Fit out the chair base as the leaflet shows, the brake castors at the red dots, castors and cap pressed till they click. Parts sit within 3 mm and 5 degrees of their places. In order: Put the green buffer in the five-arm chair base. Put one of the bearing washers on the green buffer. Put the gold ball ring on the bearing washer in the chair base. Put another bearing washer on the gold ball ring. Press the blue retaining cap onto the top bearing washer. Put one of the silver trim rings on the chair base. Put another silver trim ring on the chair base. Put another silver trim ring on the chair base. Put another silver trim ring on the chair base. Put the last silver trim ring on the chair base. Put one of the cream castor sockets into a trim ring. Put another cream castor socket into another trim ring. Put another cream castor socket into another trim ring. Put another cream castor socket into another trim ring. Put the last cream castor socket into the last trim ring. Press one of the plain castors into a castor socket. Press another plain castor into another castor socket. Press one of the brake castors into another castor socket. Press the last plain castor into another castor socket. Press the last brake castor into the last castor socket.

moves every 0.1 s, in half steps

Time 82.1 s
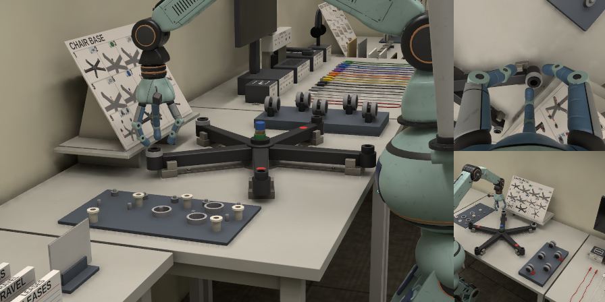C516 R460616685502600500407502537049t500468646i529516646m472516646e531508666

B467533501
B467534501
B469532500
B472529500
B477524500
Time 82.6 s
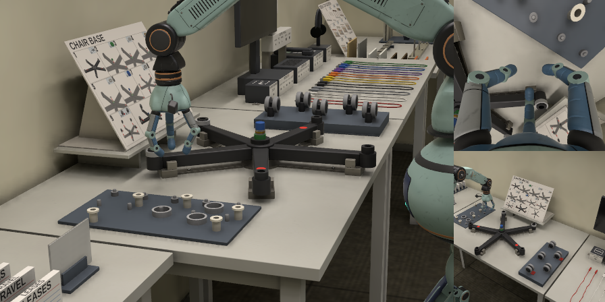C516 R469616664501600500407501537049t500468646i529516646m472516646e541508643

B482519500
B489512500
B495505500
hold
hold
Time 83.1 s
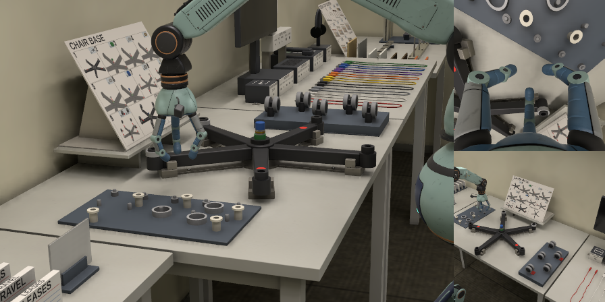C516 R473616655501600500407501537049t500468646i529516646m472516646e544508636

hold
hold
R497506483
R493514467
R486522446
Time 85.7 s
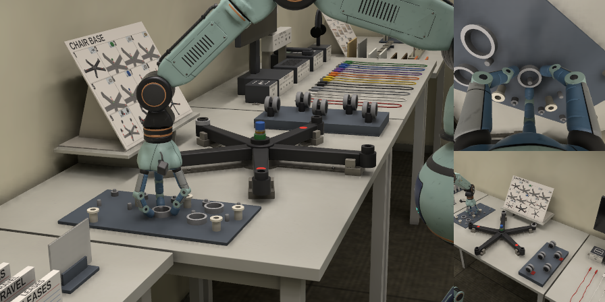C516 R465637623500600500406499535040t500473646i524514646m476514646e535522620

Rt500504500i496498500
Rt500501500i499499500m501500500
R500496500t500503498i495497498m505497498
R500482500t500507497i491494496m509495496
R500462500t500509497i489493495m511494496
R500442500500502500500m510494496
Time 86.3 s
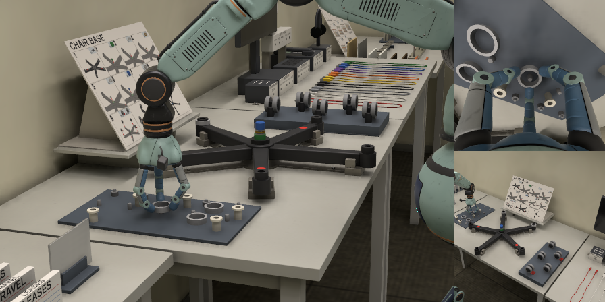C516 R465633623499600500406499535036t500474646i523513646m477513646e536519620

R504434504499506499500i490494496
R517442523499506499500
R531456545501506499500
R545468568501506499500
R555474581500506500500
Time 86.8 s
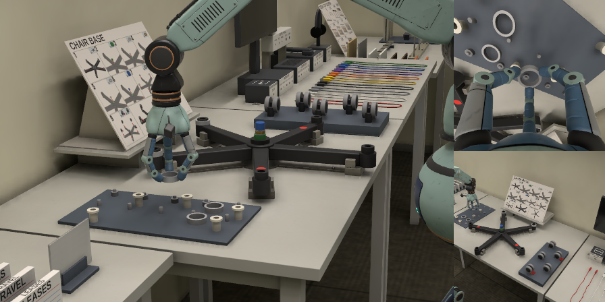C516 R472619632500600500408500540036t500475646i523513646m477513646e543507625

R559480588499506499500
R560482590499508499500
R559484588500508500500
R559484588501508499500
R559484588501508499500
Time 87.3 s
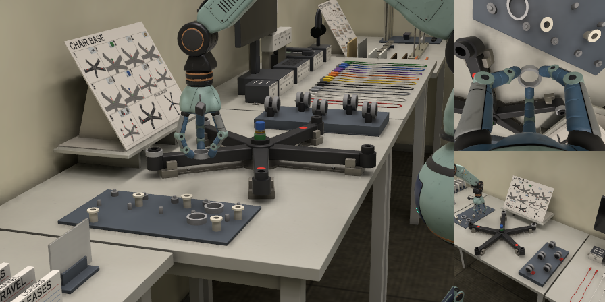C516 R488614656499600500411500546036t500475646i523513646m477513646e553496636

R557484587501506499500
R559484588501506499500
R560484590500508497500
R560484590499508499500
R557484587500508500500
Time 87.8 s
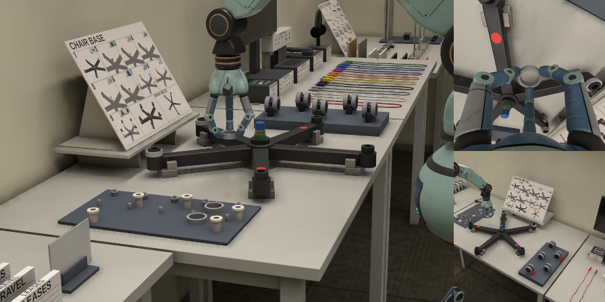C516 R504610680500600499415500552036t500475646i523513646m477513646e562491647

R559484588501508499500
R559484588501506499500
R559484588501506499500
R559484588501508499500
R559484588500508500500
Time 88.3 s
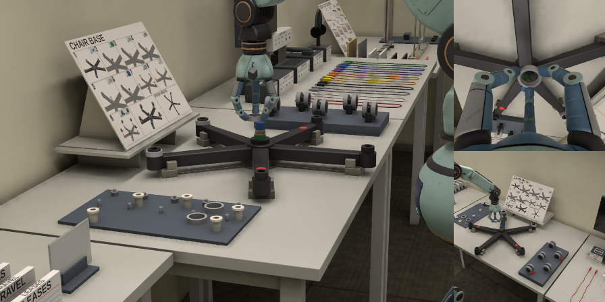C516 R520605704500600500418500558036t500475646i523513646m477513646e570490656

R560484590500508500500
R559486588501506499500
R559484588501506499500i489495496m508494497
R557484587501508499500
R559484588501508499500
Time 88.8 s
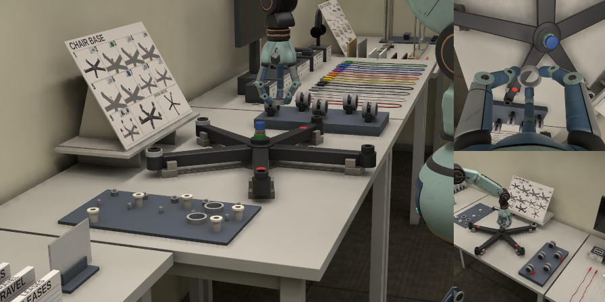C516 R536601728500600499423501563036t500475646i522514646m477513646e578492667

R559484588500508500500
R559486588500508500500
R559486588501506499500
R557486587503506500500
R556496585501508501500
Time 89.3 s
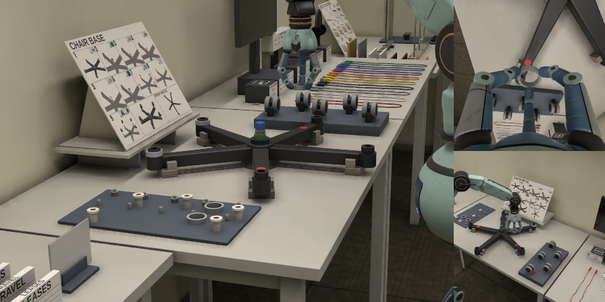C516 R552597752500600499427500568036t500475646i522514646m477513646e585499680

R553510580500506500500i491494496m510495496
R548534571501506499500
R536554557501506499500
R525572540501506499500
R515580524501506499500
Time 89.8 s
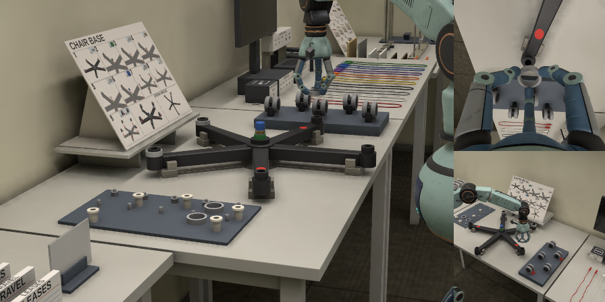C516 R563605769500600499431501572036t500475646i522513646m477513646e589516692

R507566513501506501500
R503546506501504501500
R501524501
hold
R499500499
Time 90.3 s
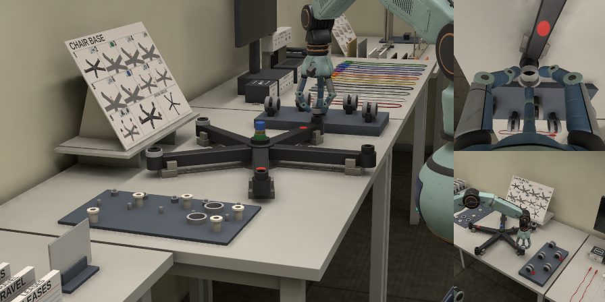C516 R565618771500600499433501575036t500475646i522513646m477513646e589522695

hold
hold
R500506494
R497514489500500497500
R497514489
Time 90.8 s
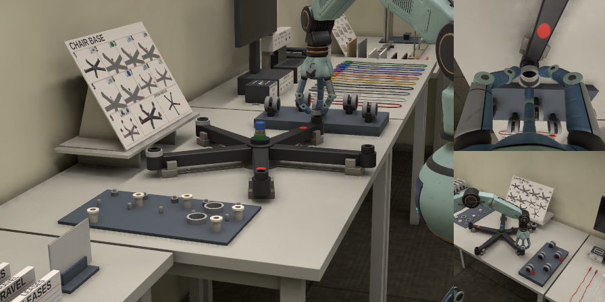C516 R564620770501600500433501575036t500475646i522513646m477513646e589521695

R499508496500500500500
R500506500
R500510500
R500514500
R500516500
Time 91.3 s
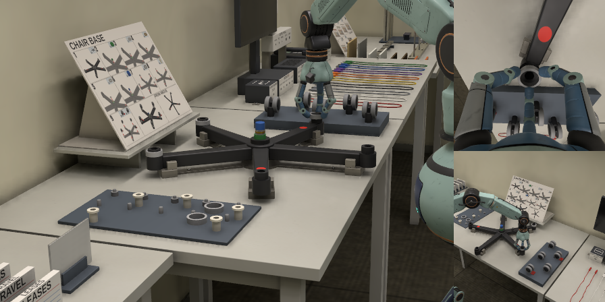C516 R564622769501600500433501575036t500475646i522513646m477513646e588522695

R500514500
R500512500
R500508500
R500504500
Ri491493496
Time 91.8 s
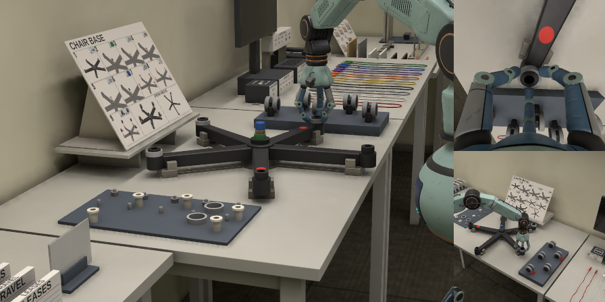C516 R564625769501600500433501574036t500475646i522513646m477513646e588524695

hold
Rt500506498i493495498m507496498
Rt500502499i497499499m502499499
Rt500499500i501501500m499500500
Rt500497500i502502500m497501500
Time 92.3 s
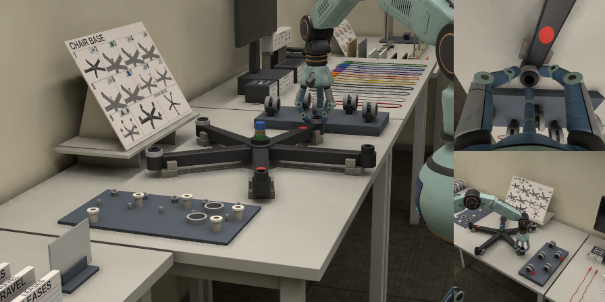C516 R564625769501600500433501575038t500474646i523514646m476514646e588524695

Rt500496500i503502500m497502500
hold
Rm499501500
Rt500498500
R500498500t500497500i502501500m498501500
R500480500i502501500
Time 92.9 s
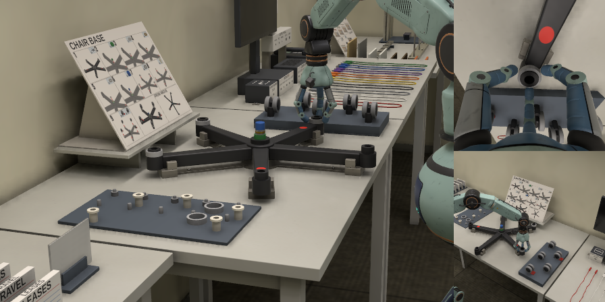C516 R564625769501600500433501574046t500469646i526516647m473515646e588524695

R500460497
R496434490
R489420477i501500500
R475426452500502500500
R465448428
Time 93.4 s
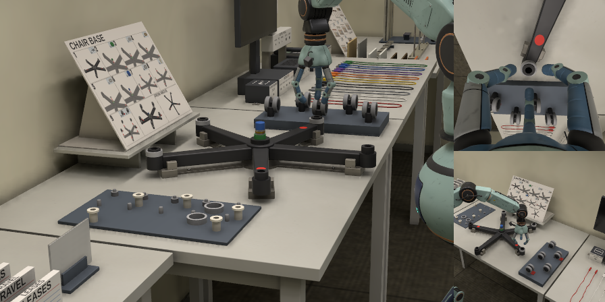C516 R562609764501600500434500575050t500467646i528516647m472516646e588510689

R457470413
R451488405499502499500
R451500402
R451506402
R451508402499502501500
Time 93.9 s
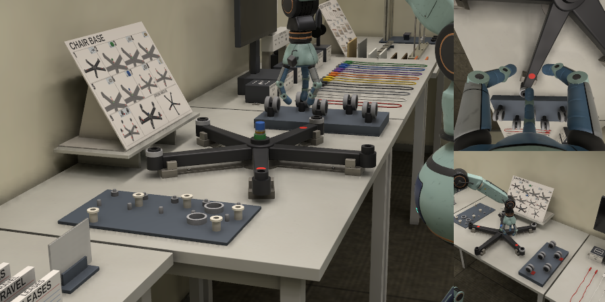C516 R549606739501600500435501576050t500467646i528516647m472516646e582495674

R451506402
R453506403
R453508403
R451508402497502500500
R451506402
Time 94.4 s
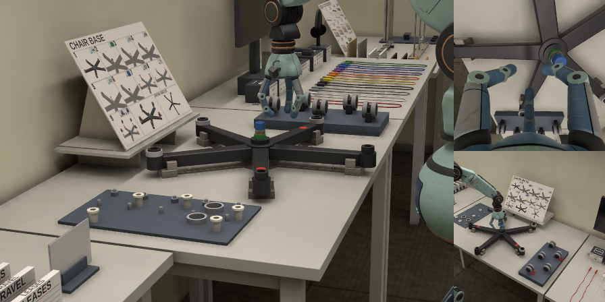C516 R536607712501600500436500577050t500467646i528516647m472516646e576488660

R451506402500502500500
R453506403
R451508402499502501500
R453508403
R451508402
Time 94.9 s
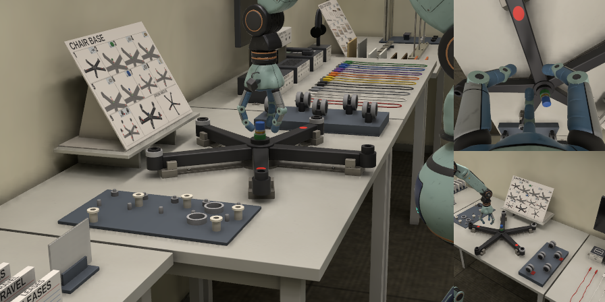C516 R522609685501600500437500578050t500467646i528516647m472516646e571485648

R451506402500502500500
R453506403
R453506403499502501500
R453508403
R450508401
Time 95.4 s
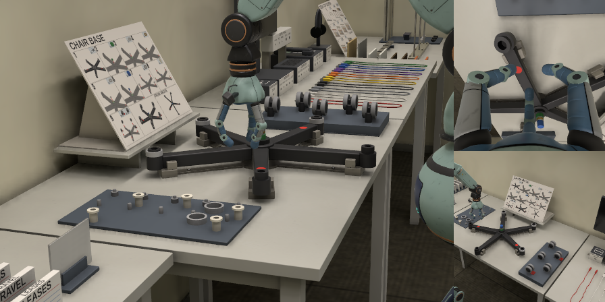C516 R509611659500600501438500579050t500467646i528516647m472516646e564485636

R451508402499502501500
R453514403
R454526408
R458540418500502500500
R467558435
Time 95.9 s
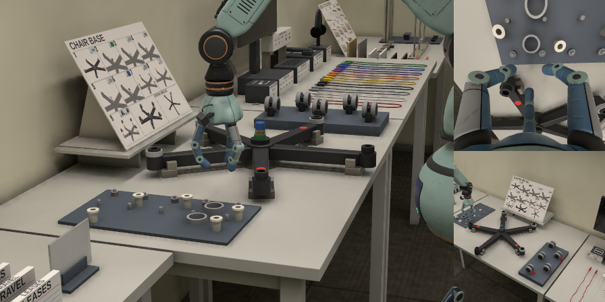C516 R498616636500600501439500579050t500467646i528516647m472516646e555491626

R476570453
R486564474
R494548491
R499524499
R500506500
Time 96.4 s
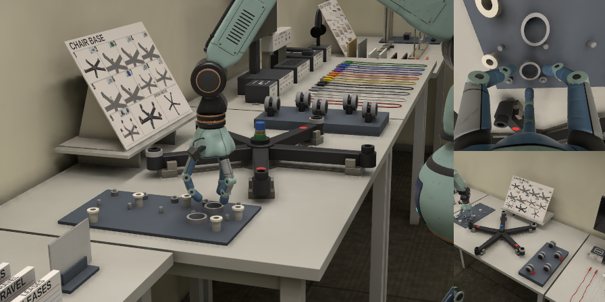C516 R493631627500600501440500580050t500467646i528516647m472516646e547500623

hold
hold
hold
hold
R500512500
R500524500
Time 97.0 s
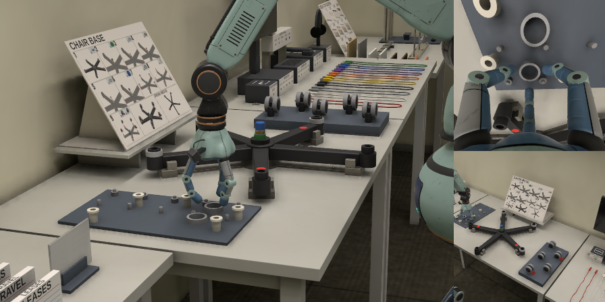C516 R493633627500600500440500580050t500467646i528516647m472516646e547501623

R499528501
R499522501t500505500i496497500m503498500
R500512500
Ri496498500m503498500
Rt500505500i495498500m503498500
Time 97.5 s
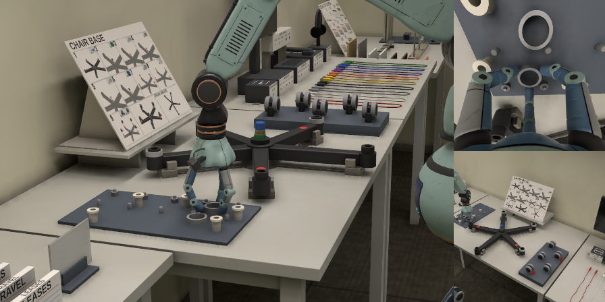C516 R493637627500600500440500580042t500472646i525514647m474515646e545504623

Rt500505500i495498500m503498500
Rm503498500
Rt500501500i498498499m501499500
R500498500t500504498i494496497m505497498
R500482500500502500500t500508497i490494495m510495496
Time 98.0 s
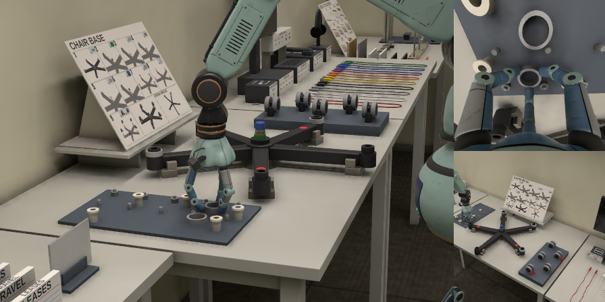C516 R493636627500600500440500580037t500474647i522513647m476514646e545504623

R500462500500504500500t500509496i489493495m511494495
R501442501500508500500
R508432506500512500500m510495496
R530438521499516499500t500507498i491495497m508496498
R553450540499518499500t500505498i493496497m506497498
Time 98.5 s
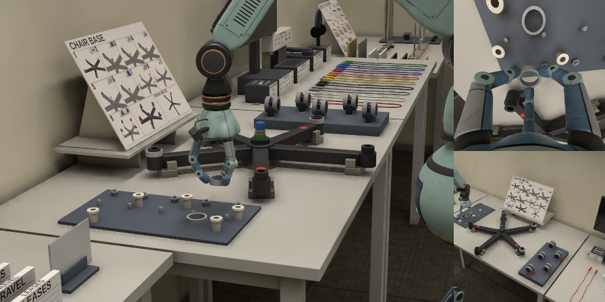C516 R497621630500600500449500586036t500475646i522513646m476514646e553493624

R570462554500520500500m506496498
R582468560500520500500t500506498i492495497m507496497
R582480560500520497500m508495497
R575494556500518497500t500507498i491494497m509495497
R552510539500514497500t500508497i490494496m510494496
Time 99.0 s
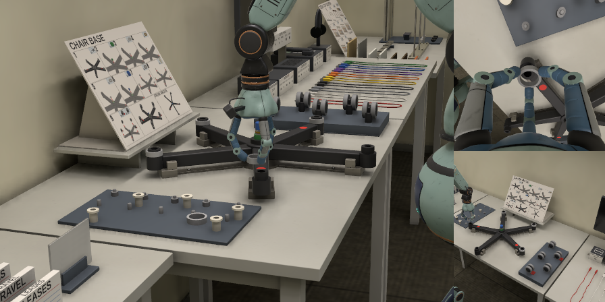C516 R518615645500600499465500594036t500475646i522513646m476513646e566482631

R530520521500510497500t500507497i491495496m508495497
R511518509t500506498i492495497m507496498
Ri493496497m506497498
hold
R500500500
hold
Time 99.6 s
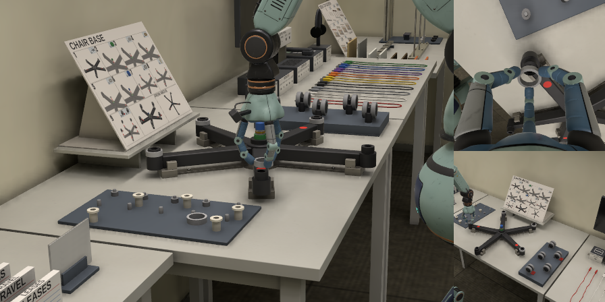C516 R520618647501600499468501595036t500475646i522513646m476514646e566483633

R494508497501500499500
R492514494
R493512493501500499500
R496508496
R499506499
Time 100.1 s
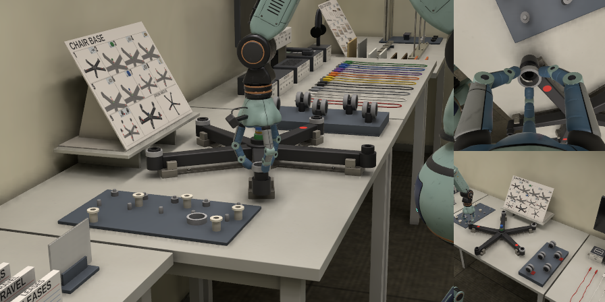C516 R519621646502600500468500595036t500475646i522513646m476514646e563485632

R500508500
R500512500
R500516500
R500518500
R500514500
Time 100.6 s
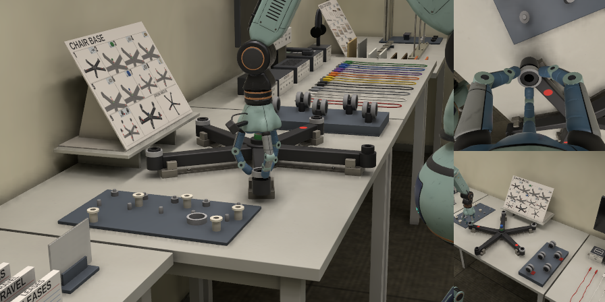C516 R519624646502600500468500595036t500475646i522513646m476514646e561487633

R500508500
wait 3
Rt500503499i497498499m504498499
Rt500499500i499500500m501500500
Rt500498500i502501500m498501500
Rt500496500i503502500m496502500
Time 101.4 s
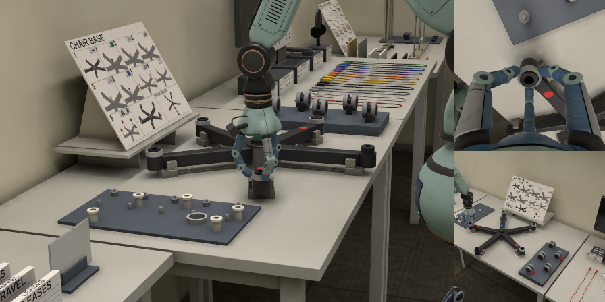C516 R519625646502600500468500595040t500473646i524514647m475514646e560487633

hold
Rt500497500i503501500m498501500
Ri502501500
hold
R500492500t500498500i502501500m499501500
R500476500
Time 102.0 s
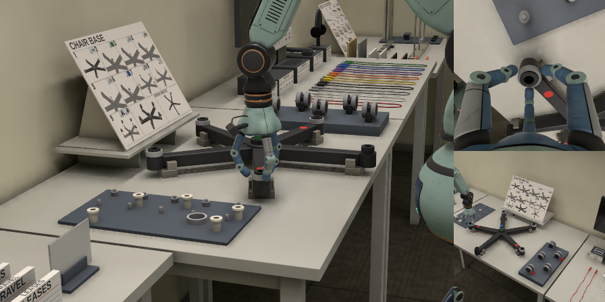C516 R519624646502600500468500595047t500469646i527516647m473516646e561487633

R500460500t500498500
R499452496
R489462486
R472482471500502500500
R454502456
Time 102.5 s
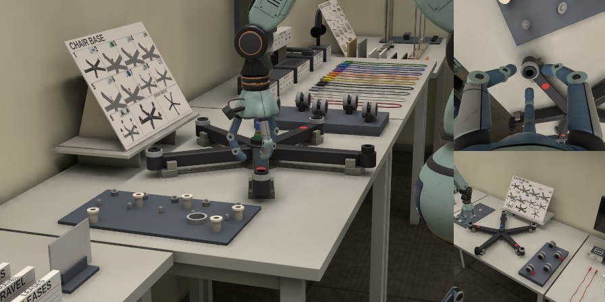C516 R517615644502600501468500595049t500467646i528516647m472517646e565482630

R441518443499502501500
R435526437499502501500
R433530434
R435532434500502503500
R435534434
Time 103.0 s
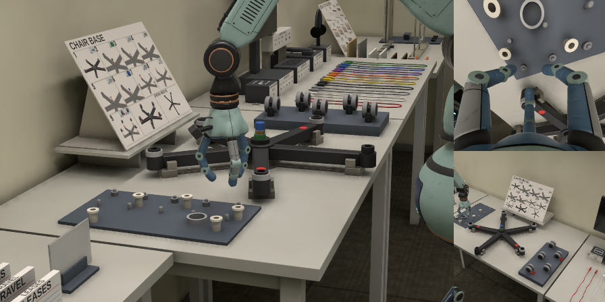C516 R499622626501600500470500595049t500467646i528516647m472517646e554492622

R438534437500502503500
R442534442
R454532453499502501500
R468526467
R483516483
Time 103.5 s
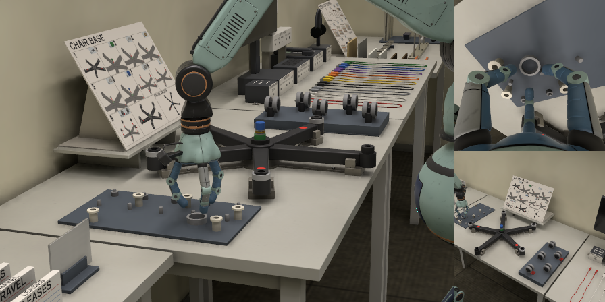C516 R485630612501600500472500596049t500467646i528516647m472517646e544504615

R494508494
hold
hold
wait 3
R499498501
hold
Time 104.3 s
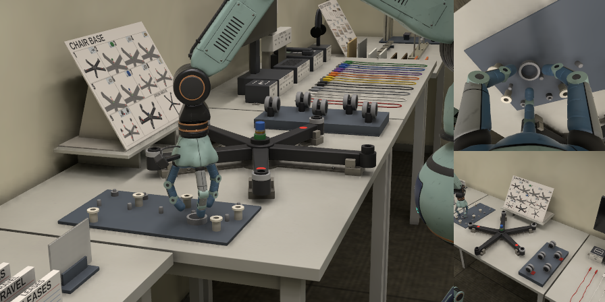C516 R484631612500600500472500596049t500467646i528516647m472517646e543505615

hold
hold
R500514500
R501524499
R500526500
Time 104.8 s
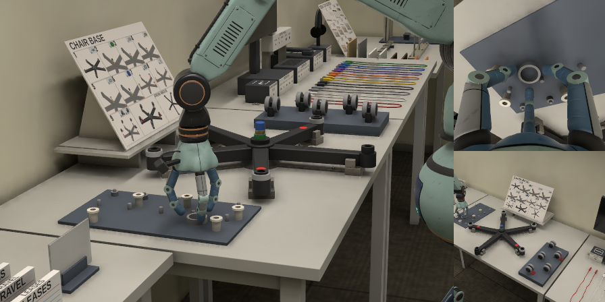C516 R484635612500600500472500596049t500467646i528516647m472517646e542506615

R499520499t500504500i496497500m504498500
R500512500
Rt500504500i496497500m504498500
R500502500t500504500i496498500m504498500
Rt500504500i496498500m504498500
Rt500504500i495498500m504497500
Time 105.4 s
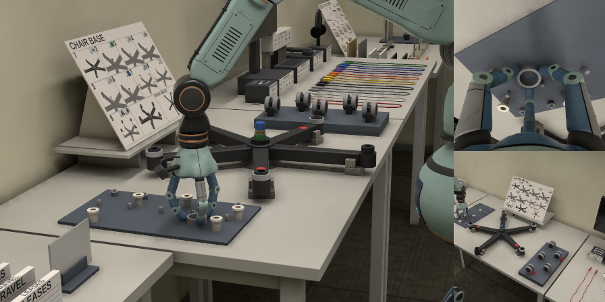C516 R484637612500600500472500596038t500473647i523513647m476514647e541508615

Rt500501499i497499499m502498499
R500498500t500504498i493496497m506496497
R500482500t500508497i489494495m511494495
R503462503t500509497
R511438509500496500500
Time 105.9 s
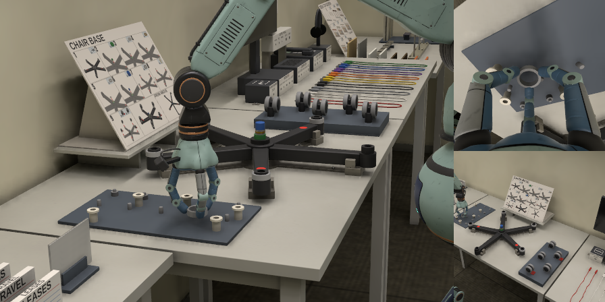C516 R485631612500600500471500596036t500473646i522513646m477513646e543505615

R522426517500490500500i490494496
R541432533500488500500
R560448547500488500500
R572468559500488497500
R579482563500488497500
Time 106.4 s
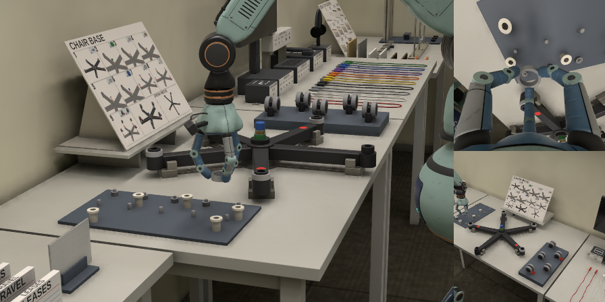C516 R499617623500600500461500592036t500474646i522513646m477513646e555490620

R582494566501488499500
R584498569500488500500
R583500567500488497500
R583500567500488497500
R582500566501488499500
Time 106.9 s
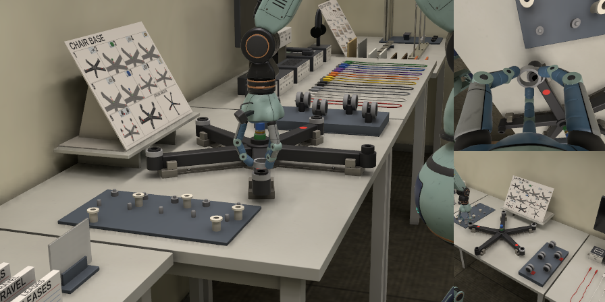C516 R519616640500600500451500587036t500474646i522513646m477513646e566481629

R582500566501488499500
R583500567501488499500
R582500566501488499500
R582500566501486499500
R582500566500486500500
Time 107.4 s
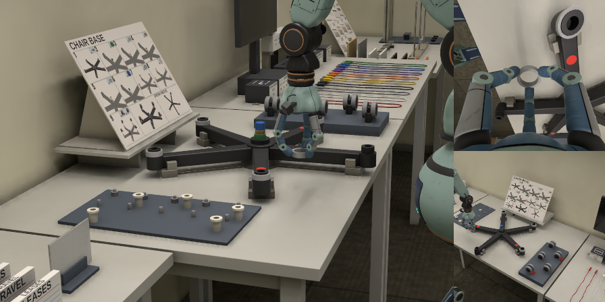C516 R544616660500600500440500580036t500474646i522513646m477513646e577476637

R582500566499488499500i491493495
R582500566500488497500
R583500567501488499500
R583500567501488499500
R583500567501488499500
